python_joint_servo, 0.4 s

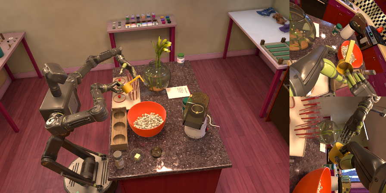R joints 107 3 -93 114 32 -79 48, 448 145 1157, 77 -10 -63, 37 87 31, 0, tips 20 53 117, 21 66 126, 5 62 125, -10 40 66, -21 39 59. L joints 83 71 -55 97 117 -68 63, 488 250 1229, -11 -89 -44, -93 -6 36, 96, tips 15 9 124, 22 -103 125, 4 -104 126, -13 -103 121, -28 -103 103. Torso joints 450. Base. Camera 671 -1177 2267, -3 75 -66, 100 -2 -7
right.servo_j([1.870, 0.054, -1.629, 1.998, 0.558, -1.386, 0.833])
right.gripper.move(0.000)
right.move_thumb(0.020, 0.053, 0.117)
right.move_index(0.021, 0.066, 0.126)
right.move_middle(0.005, 0.062, 0.125)
right.move_ring(-0.010, 0.040, 0.066)
right.move_little(-0.021, 0.039, 0.059)
left.servo_j([1.442, 1.234, -0.965, 1.686, 2.035, -1.189, 1.106])
left.gripper.move(0.096)
left.move_thumb(0.015, 0.009, 0.124)
left.move_index(0.022, -0.103, 0.125)
left.move_middle(0.004, -0.104, 0.126)
left.move_ring(-0.013, -0.103, 0.121)
left.move_little(-0.028, -0.103, 0.103)
torso.move(0.450)
base.move(0.000, 0.000, 0.000)

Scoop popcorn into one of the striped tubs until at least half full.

right.servo_j([1.964, 0.152, -1.742, 1.996, 0.464, -1.287, 0.644])
right.move_thumb(0.021, 0.065, 0.110)
right.move_index(0.021, 0.058, 0.125)
right.move_middle(0.005, 0.057, 0.123)
right.move_little(-0.021, 0.039, 0.060)
left.servo_j([1.532, 1.087, -1.057, 1.681, 1.835, -1.197, 1.560])
left.move_index(0.021, -0.103, 0.125)
left.move_middle(0.004, -0.104, 0.125)
left.move_ring(-0.013, -0.104, 0.121)
left.move_little(-0.028, -0.102, 0.104)
